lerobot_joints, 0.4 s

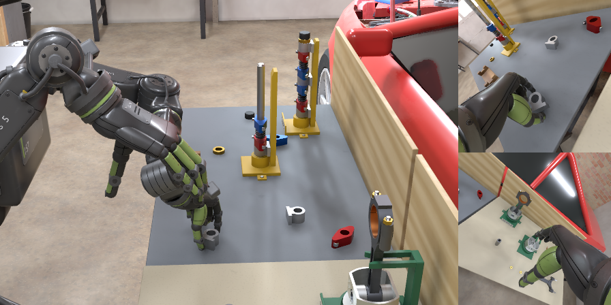R joints 127 81 -82 99 91 -98 18, 398 -447 379, 0 0 -100, 100 0 0, 96, tips 15 -12 123, 21 106 124, 4 106 125, -13 107 122, -28 104 102. L joints 78 -4 -99 83 54 -110 150, 460 -44 20, 12 -6 -99, -49 -87 0, 34, tips 15 -13 124, 15 -80 125, 6 -44 68, -10 -42 59, -22 -41 54. Torso joints 330. Base. Camera 491 -1196 816, 1 89 -46, 100 -2 -2
{"right_j1.pos": 127.5, "right_j2.pos": 81.0, "right_j3.pos": -82.1, "right_j4.pos": 98.8, "right_j5.pos": 91.4, "right_j6.pos": -98.3, "right_j7.pos": 17.9, "right_grip.pos": 100, "right_thumb_x.pos": 14.9, "right_thumb_y.pos": -12.0, "right_thumb_z.pos": 123.1, "right_index_x.pos": 21.1, "right_index_y.pos": 105.6, "right_index_z.pos": 124.2, "right_middle_x.pos": 3.9, "right_middle_y.pos": 106.3, "right_middle_z.pos": 125.3, "right_ring_x.pos": -12.6, "right_ring_y.pos": 106.7, "right_ring_z.pos": 121.6, "right_little_x.pos": -28.2, "right_little_y.pos": 104.4, "right_little_z.pos": 102.2, "left_j1.pos": 78.3, "left_j2.pos": -4.4, "left_j3.pos": -98.8, "left_j4.pos": 83.1, "left_j5.pos": 54.2, "left_j6.pos": -109.8, "left_j7.pos": 150.2, "left_grip.pos": 35, "left_thumb_x.pos": 15.0, "left_thumb_y.pos": -13.1, "left_thumb_z.pos": 124.4, "left_index_x.pos": 14.6, "left_index_y.pos": -80.4, "left_index_z.pos": 125.4, "left_middle_x.pos": 6.4, "left_middle_y.pos": -43.6, "left_middle_z.pos": 68.1, "left_ring_x.pos": -10.5, "left_ring_y.pos": -41.7, "left_ring_z.pos": 59.4, "left_little_x.pos": -22.4, "left_little_y.pos": -41.2, "left_little_z.pos": 53.7, "t1.pos": 330.1, "forward.pos": 0.0, "left.pos": 0.0, "turn_left.pos": 0.0}

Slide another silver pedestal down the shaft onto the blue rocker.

{"right_j1.pos": 127.5, "right_j2.pos": 81.0, "right_j3.pos": -82.1, "right_j4.pos": 98.8, "right_j5.pos": 91.4, "right_j6.pos": -98.3, "right_j7.pos": 17.9, "right_grip.pos": 100, "right_thumb_x.pos": 14.9, "right_thumb_y.pos": -12.0, "right_thumb_z.pos": 123.1, "right_index_x.pos": 21.1, "right_index_y.pos": 105.6, "right_index_z.pos": 124.3, "right_middle_x.pos": 3.9, "right_middle_y.pos": 106.3, "right_middle_z.pos": 125.3, "right_ring_x.pos": -12.6, "right_ring_y.pos": 106.7, "right_ring_z.pos": 121.6, "right_little_x.pos": -28.2, "right_little_y.pos": 104.3, "right_little_z.pos": 102.2, "left_j1.pos": 79.9, "left_j2.pos": -3.8, "left_j3.pos": -96.8, "left_j4.pos": 84.7, "left_j5.pos": 55.5, "left_j6.pos": -111.3, "left_j7.pos": 149.3, "left_grip.pos": 34, "left_thumb_x.pos": 15.0, "left_thumb_y.pos": -13.5, "left_thumb_z.pos": 124.4, "left_index_x.pos": 14.6, "left_index_y.pos": -79.9, "left_index_z.pos": 125.5, "left_middle_x.pos": 6.4, "left_middle_y.pos": -43.6, "left_middle_z.pos": 73.1, "left_ring_x.pos": -10.4, "left_ring_y.pos": -39.8, "left_ring_z.pos": 65.8, "left_little_x.pos": -21.4, "left_little_y.pos": -39.2, "left_little_z.pos": 58.7, "t1.pos": 330.1, "forward.pos": 0.0, "left.pos": 0.1, "turn_left.pos": 0.0}
